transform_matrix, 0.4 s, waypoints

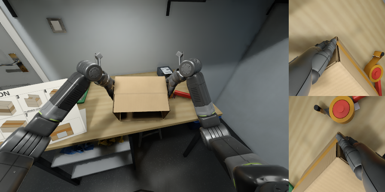R 558 -204 194, 34 84 -43, 28 -52 -81, 30, tips 57 103 74, 27 143 97, 4 153 102, -18 145 98, -40 122 85. L 584 -56 195, 6 -91 -42, -43 -40 81, 29, tips 54 -104 74, 27 -144 97, 4 -153 102, -17 -145 97, -40 -123 85. Base. Head -15 38. Camera 102 -23 557, 72 -20 -66, -25 -97 1
right matrix: 0.897 0.277 0.344 0.558 -0.160 -0.523 0.837 -0.204 0.412 -0.806 -0.425 0.194; gripper: 0.030; thumb: 0.057 0.103 0.074; index: 0.027 0.143 0.097; middle: 0.004 0.153 0.102; ring: -0.018 0.145 0.098; little: -0.040 0.122 0.085
left matrix: 0.899 -0.435 0.057 0.584 -0.135 -0.400 -0.906 -0.056 0.417 0.807 -0.418 0.195; gripper: 0.029; thumb: 0.054 -0.104 0.074; index: 0.027 -0.144 0.097; middle: 0.004 -0.153 0.102; ring: -0.017 -0.145 0.097; little: -0.040 -0.123 0.085
base: 0.000 0.000 0.000
head: -0.255 0.671

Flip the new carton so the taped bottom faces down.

right matrix: 0.973 0.061 0.225 0.565 -0.168 -0.488 0.857 -0.199 0.162 -0.871 -0.464 0.165; gripper: 0.027; thumb: 0.057 0.102 0.075; index: 0.027 0.141 0.100; middle: 0.004 0.150 0.106; ring: -0.018 0.144 0.099
left matrix: 0.972 -0.218 -0.085 0.590 -0.176 -0.442 -0.880 -0.063 0.154 0.870 -0.468 0.165; thumb: 0.055 -0.104 0.074; index: 0.027 -0.143 0.097; little: -0.039 -0.123 0.085
head: -0.255 0.672
